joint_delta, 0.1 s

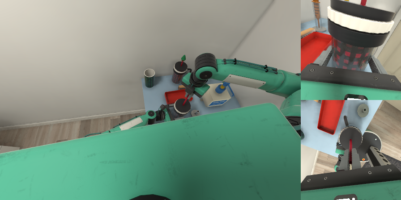R joints 46 63 -61 138 70 -97 127, 368 -264 284, -1 0 -100, -84 -54 1, 7. L joints 20 6 -75 76 122 -16 76, 367 -264 72, 9 -98 -18, -100 -9 0, 89. Torso joints 829. Base. Camera 117 -15 800, 45 -9 -89, -19 -98 0

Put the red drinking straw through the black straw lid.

R453494470475430541486494 L501500499500500500501490 B500500500
